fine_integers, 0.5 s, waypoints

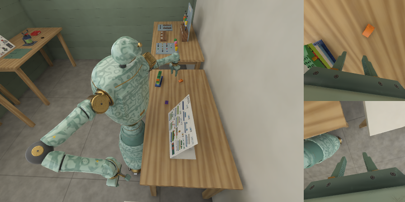R 282 -432 178, 0 0 -100, 48 -88 1, 50. L 73 671 124, 1 1 -100, 96 -27 1, 48. Base. Camera 586 -487 1087, -39 54 -74, 83 55 -3
28249,-43222,17785,30399,7702,49,4998,7326,67083,12405,25027,18975,154,4790,0,0,0

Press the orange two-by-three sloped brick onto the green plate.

28240,-43225,17768,30393,7700,51,4998,13598,74640,6621,27458,15442,273,4790,5,2,1
